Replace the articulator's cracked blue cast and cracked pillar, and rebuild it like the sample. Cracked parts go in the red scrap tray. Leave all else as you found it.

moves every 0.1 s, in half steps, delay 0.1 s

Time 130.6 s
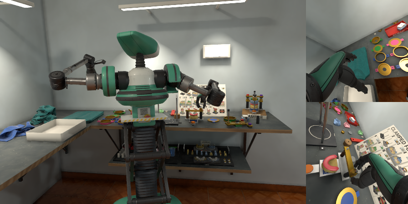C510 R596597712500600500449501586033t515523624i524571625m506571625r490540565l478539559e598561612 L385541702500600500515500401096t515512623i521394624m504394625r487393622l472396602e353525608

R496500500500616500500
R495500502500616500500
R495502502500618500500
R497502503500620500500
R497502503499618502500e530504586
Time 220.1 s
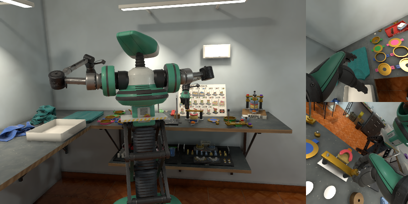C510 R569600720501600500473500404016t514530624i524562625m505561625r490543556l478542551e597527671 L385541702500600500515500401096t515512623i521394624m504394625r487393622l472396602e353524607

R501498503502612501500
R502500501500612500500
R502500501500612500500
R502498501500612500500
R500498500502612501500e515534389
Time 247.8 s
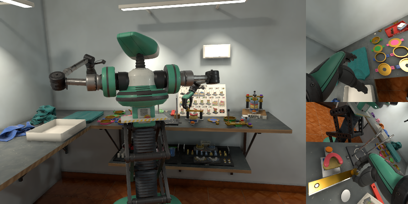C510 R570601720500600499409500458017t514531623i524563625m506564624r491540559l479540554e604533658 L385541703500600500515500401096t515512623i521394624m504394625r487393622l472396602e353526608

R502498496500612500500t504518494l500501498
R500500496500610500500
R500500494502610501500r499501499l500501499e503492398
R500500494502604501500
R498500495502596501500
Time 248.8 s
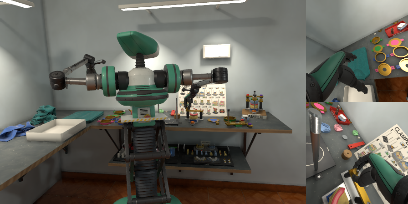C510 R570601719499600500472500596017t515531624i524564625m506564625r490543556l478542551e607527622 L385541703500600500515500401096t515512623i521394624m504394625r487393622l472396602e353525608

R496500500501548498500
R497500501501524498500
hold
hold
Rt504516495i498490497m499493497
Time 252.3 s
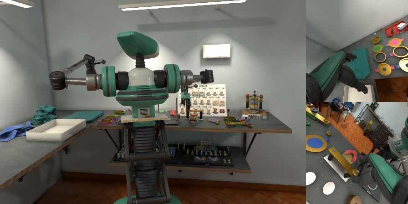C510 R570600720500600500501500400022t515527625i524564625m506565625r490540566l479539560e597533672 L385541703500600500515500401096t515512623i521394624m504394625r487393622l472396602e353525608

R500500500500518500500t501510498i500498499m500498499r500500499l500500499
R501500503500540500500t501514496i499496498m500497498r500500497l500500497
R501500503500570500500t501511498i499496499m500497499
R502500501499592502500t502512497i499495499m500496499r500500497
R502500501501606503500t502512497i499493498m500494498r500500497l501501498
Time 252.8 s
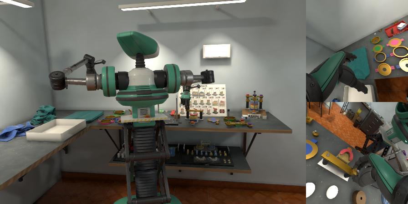C510 R570601720501600500467500406019t514530624i524564625m506565625r490540563l479539557e598533670 L385541703500600500515500401096t515512623i521394624m504394625r487393622l472396602e353525608

R503500499501610503500t502514496l501501498
R503500497500612500500t503515495i498492497m499492497r500500497l501501498
R503500497500612500500t503518494i498491497m499491496r500500497l500500498
R502500496500610500500t504518494l500500498
R502500496502610501500r500501497l500500498e520490398
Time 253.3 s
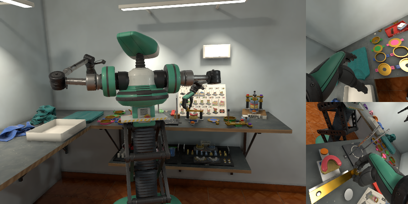C510 R570601720501600500404501473017t514532624i524563625m506564624r491540559l479540554e605532654 L385541703500600500515500401096t515512623i521394624m504394625r487393622l472396602e353525608

R500500496502610501500l500500498
R500500496502610501500e505492398
R500500496502606501500
R500500496502602501500i498490497r499501499l500501499
R500500496500592500500e493462454
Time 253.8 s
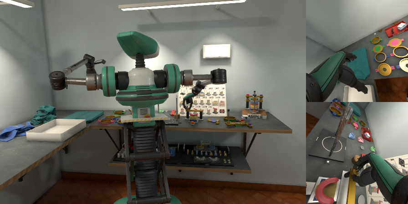C510 R571601720500600500422500563017t514532624i524564625m505564624r491541557l479540552e608529630 L385541703500600500515500401096t515512623i521394624m504394625r487393622l472396602e353525608

R497500497500580500500
R497502497500572500500r500502499
R496502498500570500500
R496500498501568498500
R497500501501556498500e502516501
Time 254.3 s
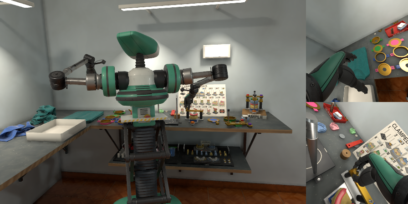C510 R570601719499600499479500598016t514532623i524564625m505564624r490543556l478541551e607522623 L385541702500600500515500401096t515512623i521394624m504394625r487393622l472396602e353525608

R497500501501532498500
R499500502501512498500
hold
hold
R500500500500498500500t504515495i498491497m500493497
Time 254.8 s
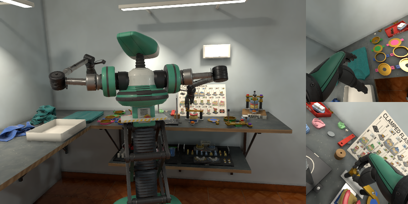C510 R570601719500600500500500600016t514532624i524563625m505564624r490543555l478541551e607524623 L385541702500600500515500401096t515512623i521394624m504394625r487393622l472396602e353526608

R500500500500492500500t502506498i499496499m500497499
R499498497500468500500t500499500i500501500m500501500
R500496496498444499500t500499500
R502494496500430500500t500499500i500502500m500502500
R503492497500430500500t500498500i500502500m500501500e501502507
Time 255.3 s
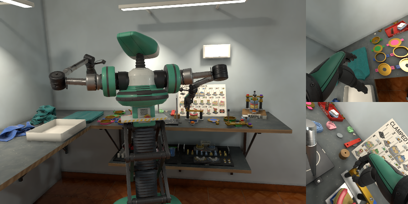C510 R570600719500600499474501596021t514530624i524566625m505566625r490543555l478541551e607522623 L385541703500600500515500401096t515512623i521394624m504394625r487393622l472396602e353526608

R503490499502430501500t500495500i500504500m500503500e504518512
R502488501502422501500t500494501i500504500m501505500r500499502l501498503e506528522
R502490501500410500500m501505500r500498506l500498505
R501490503500398500500t501497501i499502500m501502501r500498504l500499504
R498492504500388500500t501498500i499500500r500499506l500500502
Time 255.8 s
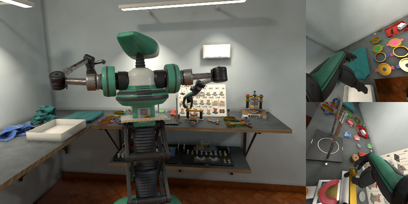C510 R571598719500600500418500558032t514524624i524571625m506572625r490541559l478539554e607526628 L385541702500600500515500401096t515512623i521394624m504394625r487393622l472396602e353525608

R498494504502380501500m500499500r500499505l500500502
R498498504500376500500
R500500504501376498500
R498502504501376498500r500500502l501500502
R498504504499376497500
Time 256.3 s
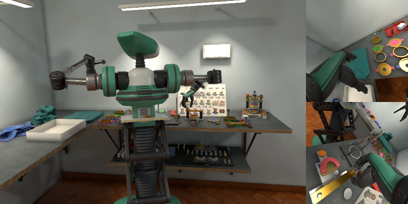C510 R571597720499600501409500459033t515523624i523571625m506571625r490540565l478539557e606532652 L385541703500600500515500401096t515512623i521394624m504394625r487393622l472396602e353525608

R497506501500376496500e468510584
R496508498500380496500l500500501
R498512499502392496500
R499518497499412497500
R500514496499448497500l500500501
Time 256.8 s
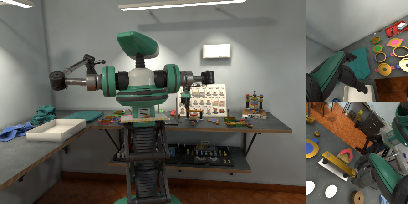C510 R570599720499600501486501401033t515523624i523571625m506571625r490540566l479539559e598535670 L385541703500600500515500401096t515512623i521394624m504394625r487393622l472396602e353526608

hold
hold
Ri500499500
Rt500505500i500495500m500496500
R499500502
Rt500505500i500495500m500496500
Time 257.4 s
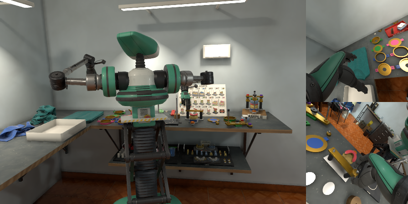C510 R570600720500600500501500400029t515525624i523568625m506569625r490540566l478539560e597535672 L385541702500600500515500401096t515512623i521394624m504394625r487393622l472396602e353526608

Rt500504500i500495500m500496500
Rt500504500m500496500
R500500500500504500500t500504500i500499500m500496500
R502500501500522500500t500504499i500497499m500499500r500500499
R501500503500546500500t501510497i499494498m500497498r500500497l500500498
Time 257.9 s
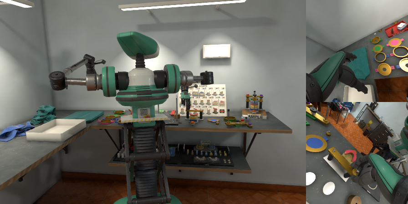C510 R570601720500600500499500400020t515529625i524565626m506564625r490540566l478539560e597535672 L385541702500600500515500401096t515512623i521394624m504394625r487393622l472396602e353526608

R501500503500574500500t502514495i499491497m500495497l501500497
R501500503502596501500r500500497
R504500502502608501500t503513496i498490497m500494498r500500497l501501497
R503498499501610503500t503514496i498489497r500500497
R503498499499612502500t503515496i498488497m500493498r500500497l500500498
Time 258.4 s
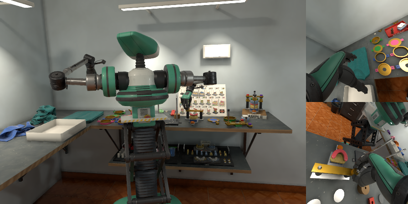C510 R570601720501600500431501427017t514532623i524564625m506563624r490540562l479540556e601535665 L385541702500600500515500401096t515512623i521394624m504394625r487393622l472396602e353526608

R503498499499612502500t503518494i498487496m500492497r500500497l500500498
R503500497502610501500t503519494i497487496l500500498
R502500496502610501500r500501497l500501498
R502500496502612501500t504519494l500501498e511478401
R500500496500610500500
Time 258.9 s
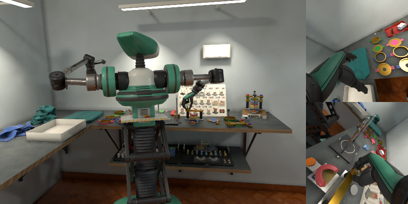C510 R570601720500600500401500515017t514532624i524564626m506563624r490541558l479541553e607530644 L385541702500600500515500401096t515512623i521394624m504394625r487393622l472396602e353526608

R500500496502606501500r499501499l500501498
R500502496500600500500
R500502496500588500500e492452462
R500502496500576500500r500502499
R497502497501568498500
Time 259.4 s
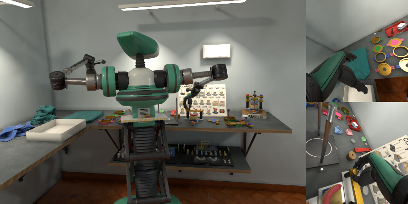C510 R570601720500600500447500585016t514532624i524564626m506563624r490542557l478542551e607522626 L385541702500600500515500401096t515512623i521394624m504394625r487393622l472396602e353525608

R497502497501564498500e497492490
R496502498500564500500
R497500501500556500500
R497500501501534498500
hold
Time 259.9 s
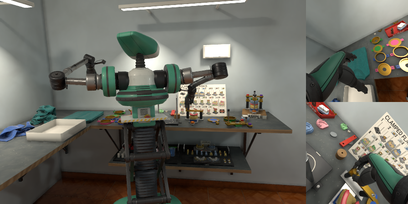C510 R570601720499600500497500600016t514532624i524564626m506563624r490543556l478542551e607520625 L385541702500600500515500401096t515512623i521394624m504394625r487393622l472396602e353525608

Rt505517494
Rt505518494
Rt505516495i498488497m500493498
Rt502507498i499495499m500497499
R498500499500496500500t499500500i500501500m500501500
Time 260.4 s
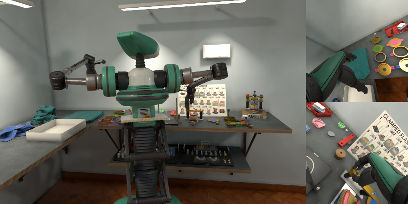C510 R570601720500600500499500600017t514531624i524563626m506563625r490543556l478542551e607520625 L385541702500600500515500401096t515512623i521394624m504394625r487393622l472396602e353525608

R499500497500474500500t500499500m500502500
R500498496498448499500t500499500i500502500m500502500
R502496496498434499500t500498500i500502500m500502500
R503492499500436500500t500495500i500505500m500503500
R503490499502438501500t501494500i500506499m500506499r500500503l500499501
